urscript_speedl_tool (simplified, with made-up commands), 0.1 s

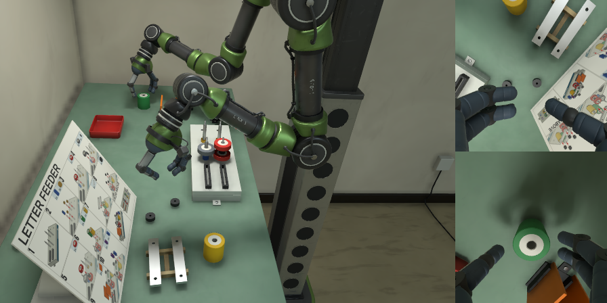R -296 700 1460, 0 100 0, 70 0 71, 69, tips 0 -44 145, 12 42 147, -12 42 147. L -109 595 762, 0 100 0, -78 0 -62, 32, tips 0 25 130, 12 -24 131, -12 -24 131. Base. Camera 773, 5 55 83, 100 -9 0

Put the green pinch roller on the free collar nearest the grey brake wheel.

right: speedl(in_tool([0.003, -0.001, 0.100, 0.00, 0.00, 0.00]), a=5)
right: rq_move(133)
right: set_thumb([0.000, 0.021, 0.000])
right: set_index([0.000, -0.017, 0.000])
right: set_middle([0.000, -0.017, 0.000])
left: speedl(in_tool([0.000, 0.000, 0.000, 0.00, 0.00, 0.00]), a=5)
left: rq_move(190)
left: set_thumb([0.000, 0.000, 0.000])
left: set_index([0.000, 0.000, 0.000])
left: set_middle([0.000, 0.000, 0.000])
set_base([0.000, 0.000, 0.00])
